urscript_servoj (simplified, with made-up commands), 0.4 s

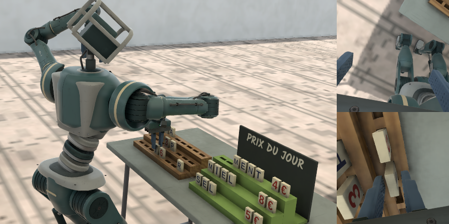R joints 84 23 -100 107 -99 80 14, 380 -37 65, -1 0 -100, -95 30 1, 25. L joints 156 63 -106 116 136 -115 59, 268 277 434, 1 0 -100, 0 -100 0, 110. Torso joints 386. Base. Camera -1053 -1325 846, 72 62 -31, 66 -75 4
right: servoj([1.4704, 0.3943, -1.7458, 1.8762, -1.7203, 1.3944, 0.2400])
right: rq_move(198)
left: servoj([2.7163, 1.1062, -1.8459, 2.0217, 2.3780, -2.0104, 1.0314])
left: rq_move(0)
set_torso([0.386])
set_base([0.000, 0.000, 0.0000])

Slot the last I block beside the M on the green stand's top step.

right: servoj([1.4689, 0.3955, -1.7492, 1.8735, -1.7232, 1.3888, 0.2367])
right: rq_move(255)
set_base([0.000, 0.000, 0.0001])
